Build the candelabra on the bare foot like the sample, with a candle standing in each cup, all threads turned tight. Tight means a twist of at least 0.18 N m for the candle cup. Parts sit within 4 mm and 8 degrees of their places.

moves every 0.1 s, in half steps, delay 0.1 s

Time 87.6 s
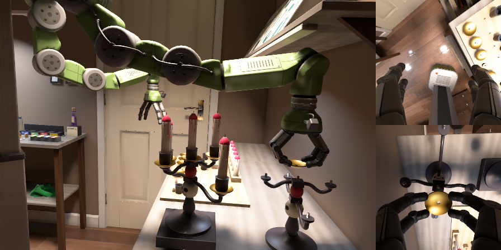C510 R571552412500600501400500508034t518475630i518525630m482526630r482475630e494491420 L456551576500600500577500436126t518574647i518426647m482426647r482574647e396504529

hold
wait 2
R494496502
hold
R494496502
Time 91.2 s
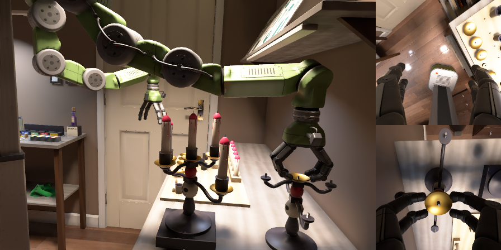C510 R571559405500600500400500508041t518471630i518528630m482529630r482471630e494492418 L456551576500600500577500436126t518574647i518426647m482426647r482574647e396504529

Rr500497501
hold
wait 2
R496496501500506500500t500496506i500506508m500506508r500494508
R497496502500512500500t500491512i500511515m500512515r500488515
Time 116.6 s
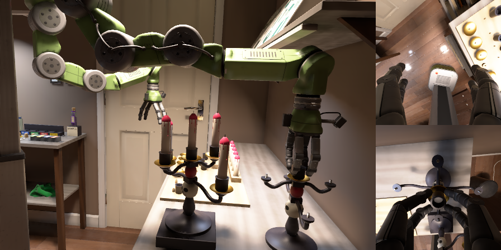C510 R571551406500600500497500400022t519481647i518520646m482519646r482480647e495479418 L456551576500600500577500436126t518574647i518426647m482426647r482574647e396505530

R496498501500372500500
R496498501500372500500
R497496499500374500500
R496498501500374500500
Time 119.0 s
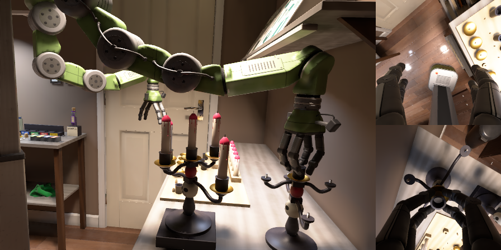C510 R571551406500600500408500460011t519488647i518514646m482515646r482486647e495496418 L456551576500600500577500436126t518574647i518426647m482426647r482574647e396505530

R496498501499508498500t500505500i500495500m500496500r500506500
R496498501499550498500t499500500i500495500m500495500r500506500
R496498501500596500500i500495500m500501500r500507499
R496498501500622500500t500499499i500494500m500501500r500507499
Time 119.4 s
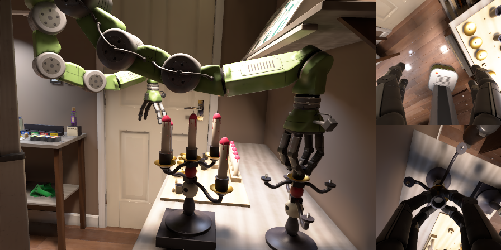C510 R571551406501600500404500471004t519490647i518510647m482512647r482489648e494496418 L456551576500600500577500436126t518574647i518426647m482426647r482574647e396505530

R497498499500628500500t500504499i500497499m500496499r500505498
R496500501502628499500t500508497i500492496m500490497r500510496
R496500501502628499500t500511496i500487493m500486494r500514493
R496498501500626500500t500511495i500485492m500486494r500516492
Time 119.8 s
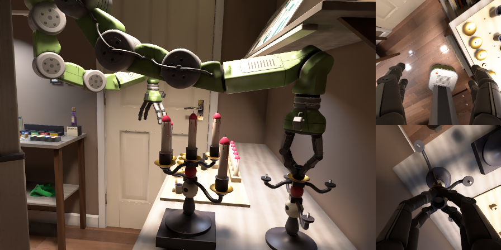C510 R571551406501600500423500564002t519491647i518508647m482511647r482491648e494493418 L456551576500600500577500436126t518574647i518426647m482426647r482574647e396505530

R497498499500628500500i500487494m500486494r500515493
R497496499500628500500
R496496501502628499500
R497496499502626499500
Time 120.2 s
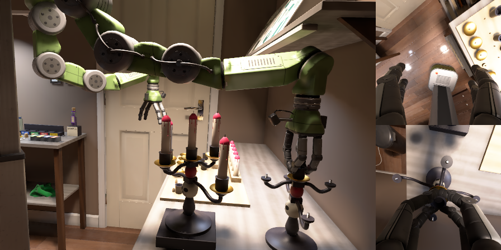C510 R571552406500600500502500600000t519495645i518507646m482509646r482493647e494490418 L456551576500600500577500436126t518574647i518426647m482426647r482574647e396505530

R497496499500626500500
R497496499500628500500
R497496499500628500500
R497496499502628499500
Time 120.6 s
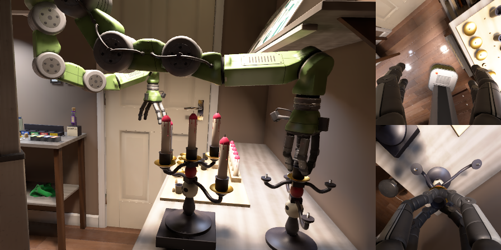C510 R571552406500600500572500570000t520495645i518507646m482509646r482493647e494486418 L455551576500600500577500436126t518574647i518426647m482426647r482574647e396505530

R497496499502628499500
R496496501502628499500
R496496501500626500500
R497496499500626500500
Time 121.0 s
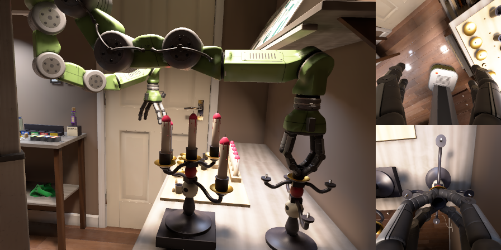C510 R571552406500600500599500487000t520495645i518507646m482508646r482493647e494481418 L456551576500600500577500436126t518574647i518426647m482426647r482574647e396505530

R497496499500628500500
R494496499500628500500
R496496501501628497500
R496496501501628497500
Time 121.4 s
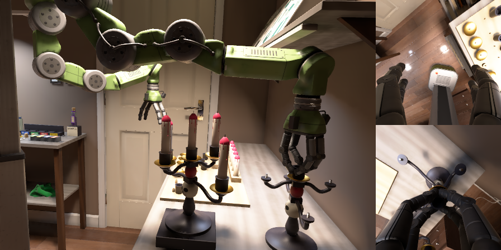C510 R571552406500600500542500409000t520495645i518506646m482508646r482493647e495476418 L456551576500600500577500436126t518574647i518426647m482426647r482574647e396505530

R496496501500628500500m500489495
R497496499500626500500t499501499i500494497m500494497r500508496
R497496499500618500500t499493501i500505500m500503500r500497499
R496496501499578498500t499487502i500512501m500510501r500490500
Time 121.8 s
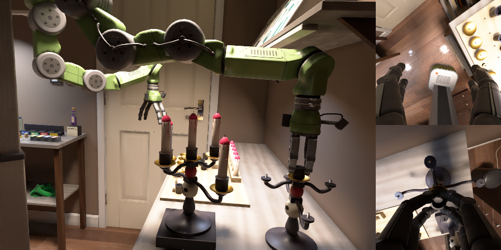C510 R571552406500600500456500410000t520494645i518507646m482509646r482492647e495476418 L456551576500600500577500436126t518574647i518426647m482426647r482574647e396505529

R496496501499532498500t499486502i500513501m500511501r500489500
Rt499489501i500512501m500510501r500490500
Rt500496500i500506500m500504500
Rt500500499i500501500r500498500
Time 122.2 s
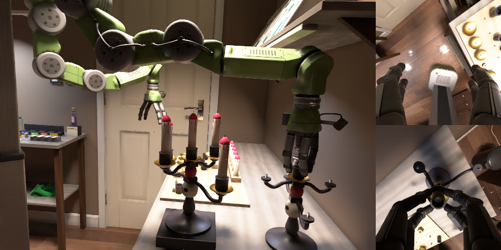C510 R571551406500600499436500423022t519481647i518519647m482519647r482482647e495477418 L455551576500600500577500436126t518574647i518426647m482426647r482574647e396505530

Rt500502500m500499500r500501500
R497498499t500501500i500498500
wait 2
R496498501500452500500
R496498501500402500500
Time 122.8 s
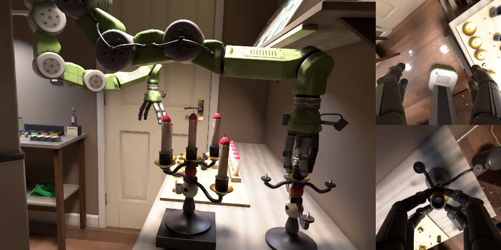C510 R571552405500600499438500422022t519481647i518519647m482519647r482481646e495477418 L456551576500600500577500436126t518574647i518426647m482426647r482574647e396505530

R496498501500374500500
R496496501502372499500
R496498501500372500500
R497498499500372500500
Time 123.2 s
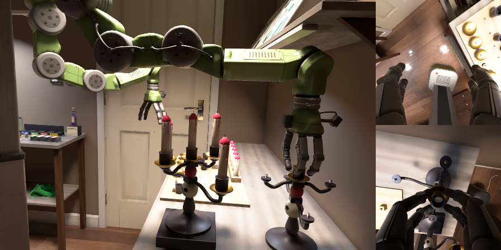C510 R571552406501600500508500400022t519481647i518519647m482519647r482481646e494480418 L456551576500600500577500436126t518574647i518426647m482426647r482574647e396505530

R498496501500372500500
R497496499500374500500
R496498501499374498500
R496498501501372497500
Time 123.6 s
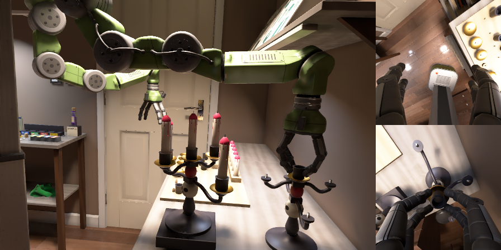C510 R571551406500600500588500453022t519481647i518519647m482519647r482481646e494483418 L456551576500600500577500436126t518574647i518426647m482426647r482574647e396505530

R496498501500372500500
R497496499500372500500
R498496501500374500500
R497498499499374498500
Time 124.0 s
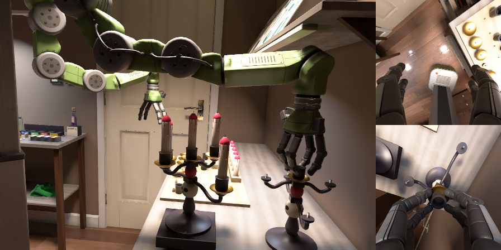C510 R571551406500600501591499540022t519481647i518519647m482519647r482481646e494487418 L455551576500600500577500436126t518574647i518426647m482426647r482574647e396505530

R496498501499374498500
R494498502500372500500
R496496501500372500500
R497498499499372498500
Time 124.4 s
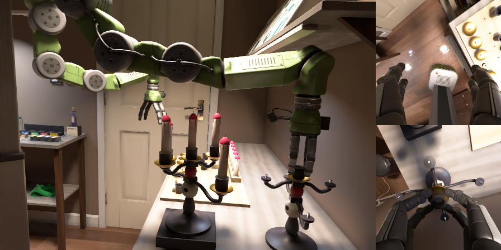C510 R571551406500600501526499597022t519481647i518519647m482519647r482481646e494489418 L456551576500600500577500436126t518574647i518426647m482426647r482574647e396505530

R497498499499374498500
R498496501499374498500
R497496502499374498500
R496496501500372500500
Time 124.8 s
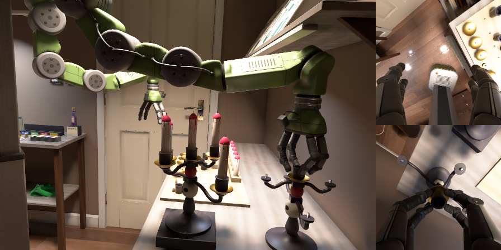C510 R571551406500600500441500581022t519481647i518519647m482519647r482481646e494492418 L456551576500600500577500436126t518574647i518426647m482426647r482574647e396505530

R496498501500372500500
R497496499499372498500t500503500i500497500m500497500r500502500
R496498501501374497500t500505500i500495500m500494500r500505500
R496496501499382498500t500505500i500495500
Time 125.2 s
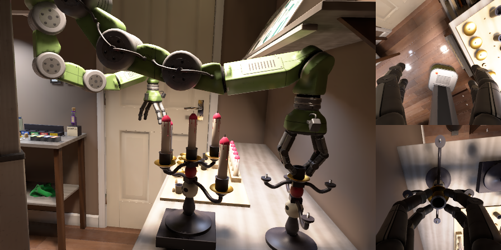C510 R571551406500600500400500503019t519482647i518518647m482518647r482482646e494494418 L456551576500600500577500436126t518574647i518426647m482426647r482574647e396505530

R497498499500422500500t500505500i500495500m500494500r500505500
R497498499500468500500t500505500i500495500m500494500r500505500
R497498499t500505500i500495500m500494500r500505500
R496498501500510500500t500505500i500495500m500499500r500505500
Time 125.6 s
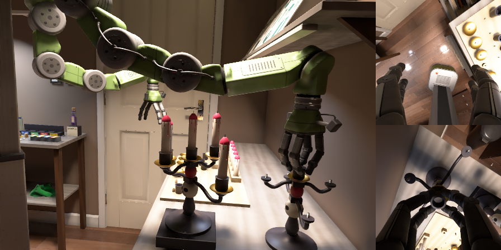C510 R571551406500600501409500459009t519488647i518513647m482512647r482487647e495495418 L455551576500600500577500436126t518574647i518426647m482426647r482574647e396505530

R496498501500550500500t500500499i500494500r500506500
R496498501500596500500t500499500i500494500r500506500
R496498501500622500500i500494499r500507499
R496498501500628500500t500506498i500495497m500493497r500505497
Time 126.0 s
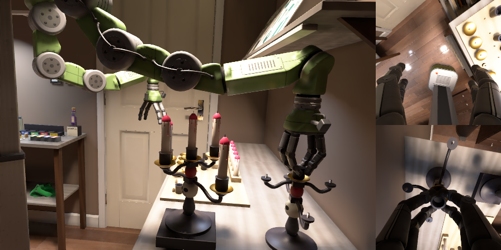C510 R571551406500600501400500491004t519489647i518509648m482513648r482490648e494495418 L456551576500600500577500436126t518574647i518426647m482426647r482574647e396505530

R497498499500628500500t500510497i500491495m500488495r500510495
R497498499501626502500t500512495i500486492m500484493r500514492
R497498499500626500500i500486493r500515493
R497496499500628500500m500485494
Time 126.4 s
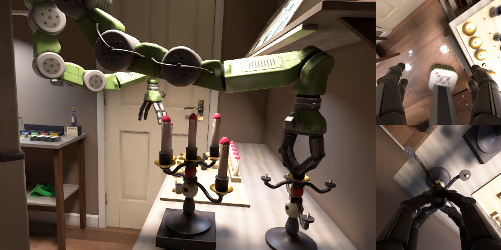C510 R571552406500600501439499579000t519495645i518507646m482510646r482491646e494492418 L456551576500600500577500436126t518574647i518426647m482426647r482574647e396505530

R497496499500628500500i500487494
R497496499500628500500
R497496499500628500500
R497496499501628502500
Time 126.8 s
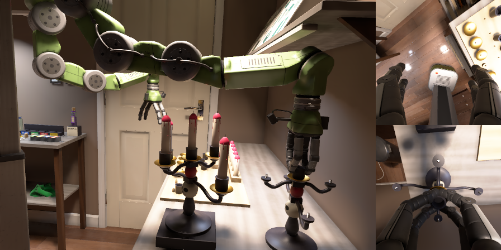C510 R571552406500600500524500597000t520495645i518507646m482508646r482492646e494489418 L455551576500600500577500436126t518574647i518426647m482426647r482574647e396505530

R497496499501628502500
R497496499500628500500
R494496499500628500500
R494496499500628500500
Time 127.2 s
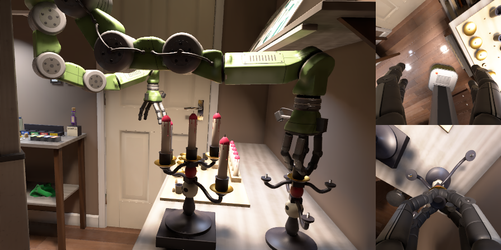C510 R571552406500600500586500552000t520495645i518506646m482508646r482492646e494484418 L456551576500600500577500436126t518574647i518426647m482426647r482574647e396505530

R496496501500626500500
R496496501500626500500
R496496501502628499500
R496496501502628499500
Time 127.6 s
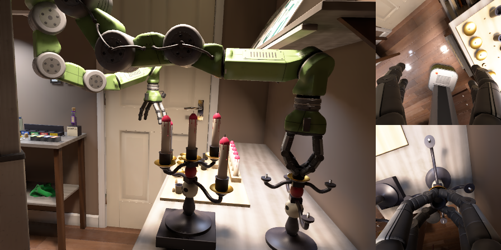C510 R571552406500600500590500455000t520495645i518506646m482508646r482492646e495479418 L456551576500600500577500436126t518574647i518426647m482426647r482574647e396505529

R496496501500628500500
R496496501500628500500
R496496501500628500500
R496496501502626499500m500488494
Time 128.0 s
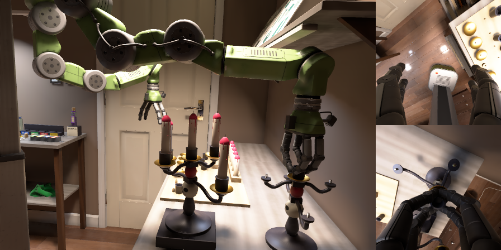C510 R571552406500600500521500402000t520495645i518506646m482508646r482492646e495477418 L456551576500600500577500436126t518574647i518426647m482426647r482574647e396505530

R496496501502626499500t499501499i500494496m500493496r500508496
R496496501500620500500t499492501i500504499m500504499r500497499
R497496499500578500500t499487502i500512501m500510501r500490501
R498496501500532500500t499486502i500513501m500511501r500490500
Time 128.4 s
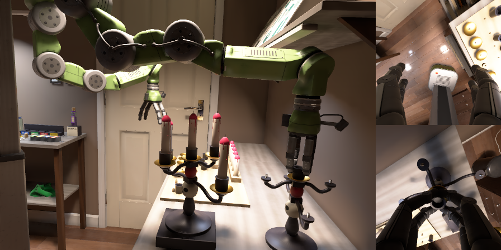C510 R571552406500600500441500420000t520492645i518508645m482510645r482490646e495477418 L456551576500600500577500436126t518574647i518426647m482426647r482574647e396505530

Rt499490501i500512501m500510501r500490500
R496498501t499497500i500505500m500505500r500495500
Ri500501500m500501500r500499500
Rt500501500
